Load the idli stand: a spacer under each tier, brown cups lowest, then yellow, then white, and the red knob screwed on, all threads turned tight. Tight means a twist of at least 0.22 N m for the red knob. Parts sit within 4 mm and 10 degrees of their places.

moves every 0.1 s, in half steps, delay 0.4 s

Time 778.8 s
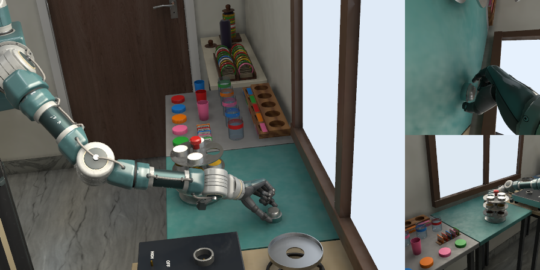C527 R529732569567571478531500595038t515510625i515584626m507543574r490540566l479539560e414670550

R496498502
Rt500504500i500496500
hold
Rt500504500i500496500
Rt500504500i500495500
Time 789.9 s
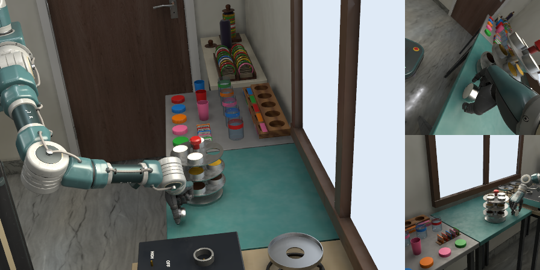C527 R461729573509600499500501600039t515509624i515584625m507543574r490540566l479539560e393650517

R491504500500500457500
R490506503500500457500
R493506504500500457500
R493506504501500459500
R493508504501500459500
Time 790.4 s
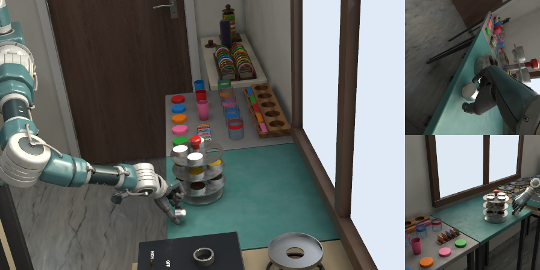C527 R460729573543590500500500600039t515509624i515584625m507543574r490540566l479539560e385641510

R490508503499500460500
R493506504498500462500
R496506505498500467500
R498504505500500475500
R499502503501500484500
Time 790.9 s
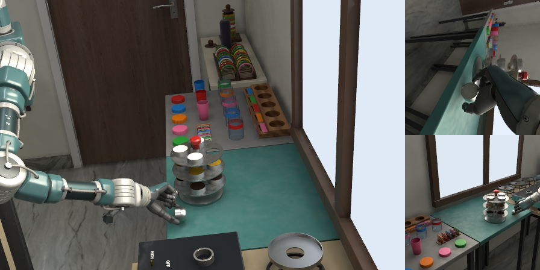C527 R460730573572569501500500600039t515509624i515584625m507543574r490540566l479539560e366655512

R501502502500500491500
hold
hold
R499498503
hold
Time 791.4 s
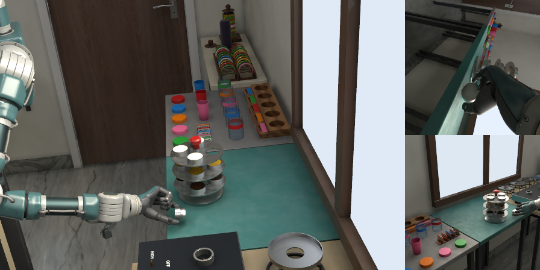C527 R459730573587550500500500600039t515509624i515584625m507543574r490540566l479539560e346675528

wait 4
R501500502
R501502502
hold
hold
hold
R501498502500498500500t500503500i500498500
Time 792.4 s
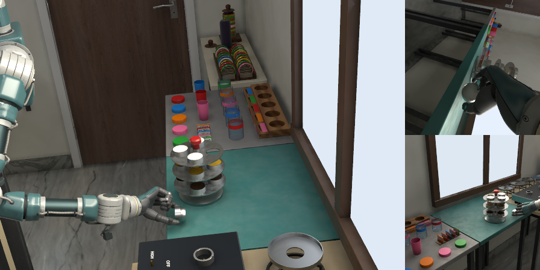C527 R459731573588548500500500600039t515509624i515584625m507543574r490540566l479539560e345677530

R503496501500496500500t501508500i501493500m500500499r500500499l500501499
R504496500500496500500t500505500i500495500m499500501r499500500l500501500
Rt500504500i500495500
R498500501500498500500t500503500i500495500
Rt500503500i500495500l500499500
Rt500499500i500499500
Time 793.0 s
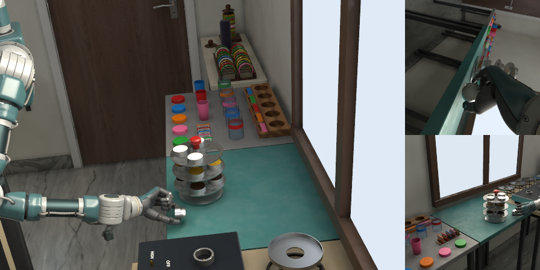C527 R460730573588548501498500600033t515514624i515580625m507543573r490540566l479539559e346677530

Rt500504499i500495499m500500499
Rt501510499i501490499m501500497r500500497l501500497
R501498502t501515498i501486498
Rm500500497
Rt501516497i502485497m500500497r500500497l501501497
Rm500500497
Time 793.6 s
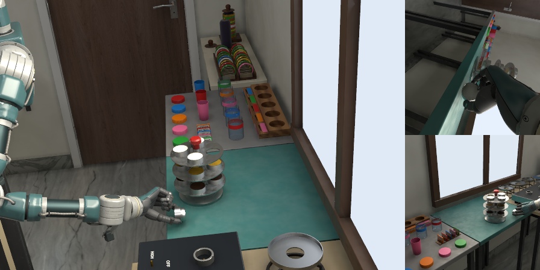C527 R460731572588548502497500600029t515516624i515576625m506543574r490540566l478539560e346677530

Rm500500497r500500497
Rm500500497r500501497l500500498
hold
Rt501515498m500500497r500501497l500500498
R498496501
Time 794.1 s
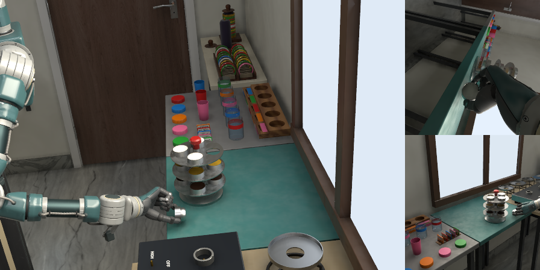C527 R460730572588548502497500600027t515517624i515575625m506543569r490540561l479540555e347677530

R499484498499500507500e515472469
R502468495499500516500m500501498r500501499l500501499e535440438
R506452490500500530500e567404413
R510446488498502544500e595376410
R516444487498502557500m500501499r500501499l500501499e615370426
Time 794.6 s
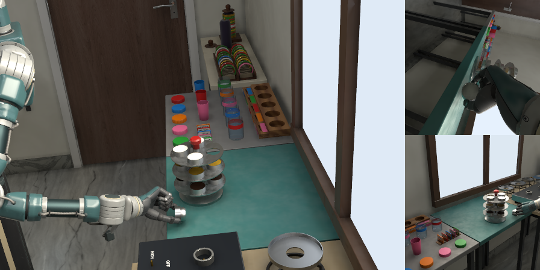C527 R460730572587549502497500600027t515517624i516575625m506543565r490541557l479540552e346677530

R521448489499502566500e618384454
R524448490499502566500e613404479
R525448491499502564500e605422497
R526442493500504556500e584454510
R530436498501506549500e562498519
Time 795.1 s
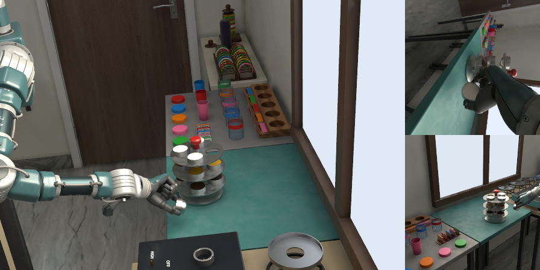C527 R462720570566575502498500600028t515517624i516575625m506545563r490542556l478541551e364653511

R530434502501506545500e552538529
R534432505501506545500e555564544
R538426507501508545500e566570558
R543424513501510545500e580562571
R549428529503514544500e594534575
